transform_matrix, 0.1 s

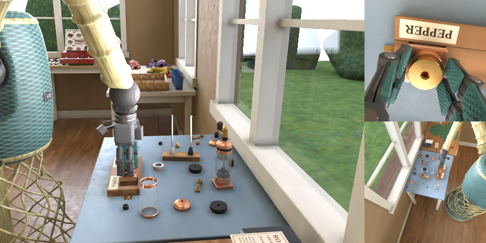R 513 -192 873, 0 0 -100, 2 100 0, 46. Base. Camera 711 -1111 1310, -3 95 -30, 100 4 1
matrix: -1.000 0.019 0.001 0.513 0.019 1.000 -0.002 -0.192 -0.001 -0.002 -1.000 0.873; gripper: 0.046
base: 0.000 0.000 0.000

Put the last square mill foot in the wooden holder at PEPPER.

matrix: -0.999 0.019 0.042 0.514 0.018 0.999 -0.028 -0.194 -0.042 -0.028 -0.999 0.870; gripper: 0.036
base: 0.000 0.000 0.001
